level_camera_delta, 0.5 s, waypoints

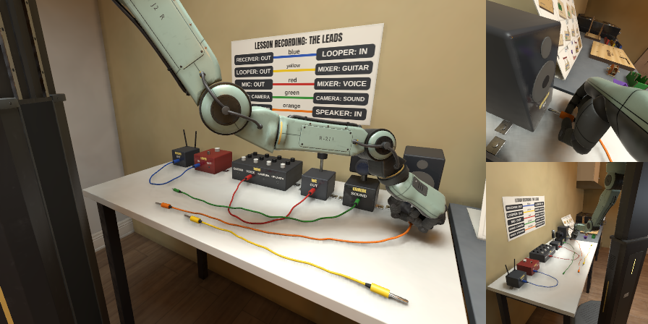R 436 352 584, 14 93 34, 82 9 -57, 2, tips 22 40 129, 24 68 131, 8 54 76, -14 52 67. Base. Camera 375, 0 30 96, 100 1 0

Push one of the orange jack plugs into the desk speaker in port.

R509501515503496498498t501507497i501493496m500500500r500500500 B500500500
